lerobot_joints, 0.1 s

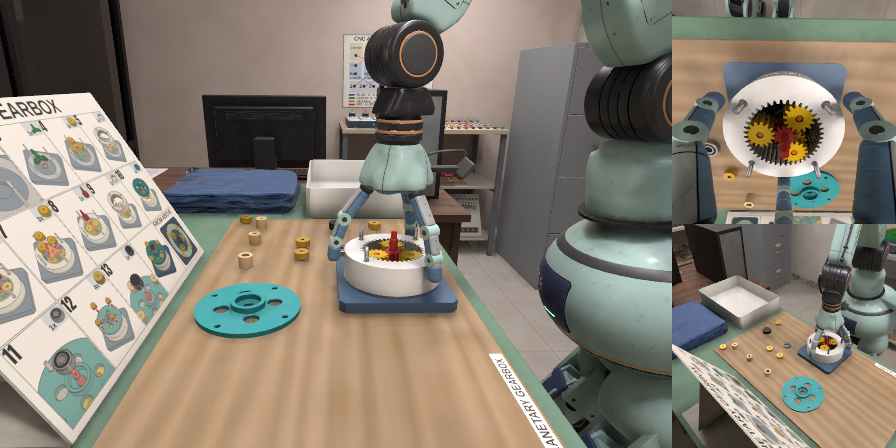R joints -25 14 129 -7 30 -42, 314 157 64, 0 0 -100, 29 96 0, 142, tips 0 -80 147, 69 40 147, -69 40 147. Torso joints 270. Base. Camera 286 726 288, 18 -93 -31, -98 -19 1
{"j1.pos": -25.4, "j2.pos": 14.3, "j3.pos": 129.0, "j4.pos": -7.3, "j5.pos": 29.6, "j6.pos": -41.9, "grip.pos": 100, "thumb_x.pos": 0.0, "thumb_y.pos": -79.8, "thumb_z.pos": 147.0, "index_x.pos": 68.9, "index_y.pos": 39.8, "index_z.pos": 147.0, "middle_x.pos": -69.3, "middle_y.pos": 39.8, "middle_z.pos": 146.7, "t1.pos": 270.2, "forward.pos": 0.0, "left.pos": 0.0, "turn_left.pos": 0.0}

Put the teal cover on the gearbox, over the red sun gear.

{"j1.pos": -25.5, "j2.pos": 13.6, "j3.pos": 128.9, "j4.pos": -7.1, "j5.pos": 30.4, "j6.pos": -42.0, "grip.pos": 100, "thumb_x.pos": 0.0, "thumb_y.pos": -80.1, "thumb_z.pos": 147.1, "index_x.pos": 68.8, "index_y.pos": 39.9, "index_z.pos": 147.1, "middle_x.pos": -69.2, "middle_y.pos": 39.9, "middle_z.pos": 146.8, "t1.pos": 270.2, "forward.pos": 0.0, "left.pos": 0.0, "turn_left.pos": 0.0}
